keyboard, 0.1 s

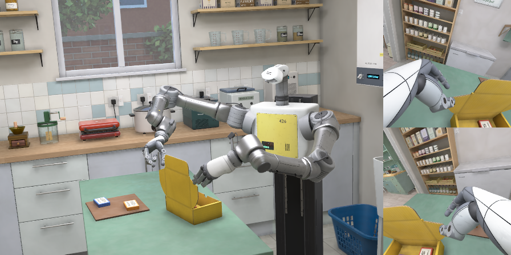R -177 519 1942, 28 67 -69, -92 0 -38, 14, tips 15 29 134, 17 71 135, 7 47 80, -11 44 72. L 0 517 1659, -50 67 54, 74 0 68, 13, tips 15 -30 134, 17 -71 135, 7 -47 80, -11 -43 71. Base. Camera 713, -1 19 98, 100 6 0

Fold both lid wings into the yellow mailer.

R> d2 f5 s5 x7 thumb 0 1 0 index 0 -1 0 L> a2 f4 w3 x6 thumb 0 -1 0 index 0 1 0
